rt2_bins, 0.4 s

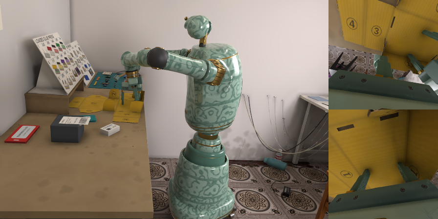R 489 -7 17, 0 27 -96, -100 2 0, 79. L 456 103 85, -22 1 -97, -1 -100 -1, 0. Base. Camera 470 1508 528, -11 -94 -33, -99 9 9

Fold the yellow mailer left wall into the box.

0 128 128 128 128 128 128 71 190 127 143 127 84 127 255 128 128 128
